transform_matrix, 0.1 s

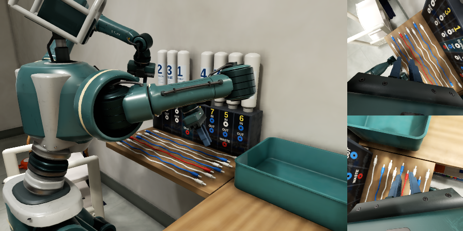R 422 -239 907, 18 -45 -87, -90 -43 3, 21. L 392 105 1065, 13 31 -94, 69 -71 -14, 21. Base. Camera -285 -740 1273, 69 66 -29, 69 -73 -1
right matrix: 0.393 -0.901 0.184 0.422 -0.782 -0.432 -0.449 -0.239 0.484 0.032 -0.874 0.907; gripper: 0.021
left matrix: 0.716 0.687 0.128 0.392 0.630 -0.714 0.306 0.105 0.302 -0.139 -0.943 1.065; gripper: 0.021
base: 0.000 0.000 0.000

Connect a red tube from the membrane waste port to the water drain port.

right matrix: 0.310 -0.939 0.150 0.421 -0.804 -0.343 -0.486 -0.238 0.508 0.030 -0.861 0.895
left matrix: 0.583 0.803 0.126 0.402 0.716 -0.581 0.386 0.143 0.384 -0.135 -0.914 1.008
